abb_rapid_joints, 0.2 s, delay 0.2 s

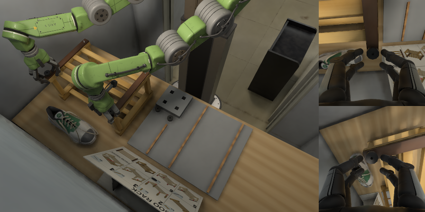R joints 24 35 33 37 132 131 -59, 605 -429 213, 0 0 -100, -98 22 0, 40, tips 18 -28 147, 18 28 147, -18 28 147, -18 -28 147. L joints -27 48 10 47 132 132 65, 610 -72 212, 0 1 -100, 7 100 1, 40, tips 18 28 147, 18 -28 147, -18 -28 147, -18 28 146. Torso joints 832. Base. Camera 822 372 1024, -38 -31 -87, -57 82 -4
T_ROB_R: MoveAbsJ [23.8,34.8,32.6,36.7,132.4,131.0,-58.7], vmax, fine, tool0;
T_ROB_R: g_MoveTo 39.7;
T_ROB_R: Set_thumb [17.9,-27.6,146.6];
T_ROB_R: Set_index [18.4,28.2,146.7];
T_ROB_R: Set_middle [-18.4,27.7,146.7];
T_ROB_R: Set_ring [-18.4,-27.7,146.7];
T_ROB_L: MoveAbsJ [-27.2,47.7,9.7,47.1,131.6,131.6,64.8], vmax, fine, tool0;
T_ROB_L: g_MoveTo 40.3;
T_ROB_L: Set_thumb [18.1,28.2,146.6];
T_ROB_L: Set_index [18.4,-28.1,146.9];
T_ROB_L: Set_middle [-18.4,-27.6,146.6];
T_ROB_L: Set_ring [-18.4,27.8,146.4];
Set_torso [831.6];
Set_base [0.0,0.0,0.0];

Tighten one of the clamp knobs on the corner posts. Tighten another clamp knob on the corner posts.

T_ROB_R: MoveAbsJ [24.8,28.8,43.7,30.5,133.6,129.1,-112.3], vmax, fine, tool0;
T_ROB_R: Set_thumb [17.9,-27.7,146.6];
T_ROB_R: Set_index [18.4,28.3,146.7];
T_ROB_R: Set_middle [-18.4,27.2,146.0];
T_ROB_R: Set_ring [-18.4,-27.2,145.9];
T_ROB_L: MoveAbsJ [-26.4,45.9,7.5,54.1,127.8,136.8,114.3], vmax, fine, tool0;
T_ROB_L: g_MoveTo 40.7;
T_ROB_L: Set_thumb [18.0,28.0,146.6];
T_ROB_L: Set_index [18.4,-29.0,146.9];
T_ROB_L: Set_middle [-18.4,-27.0,146.4];
T_ROB_L: Set_ring [-18.4,27.5,146.0];
Set_base [0.0,0.1,0.0];
